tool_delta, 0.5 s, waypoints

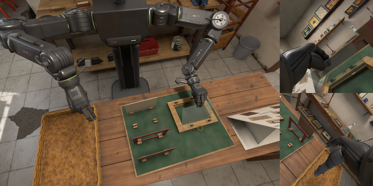R -199 496 217, 0 100 1, 43 1 -90, 81, tips 13 -11 103, 20 89 104, 5 90 105, -9 34 56, -18 33 50. L 306 677 307, 16 67 -72, -16 74 65, 0, tips 13 -34 103, 19 -44 106, 5 -43 106, -9 -36 47, -18 -35 43. Base. Camera 808, 0 87 49, 100 1 0

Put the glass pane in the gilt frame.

R500500500500501500500t500500500m500500500r500499501l501500500 L500522497488500500505t500506500i501494500m501494500r501501500l501501501 B500500500
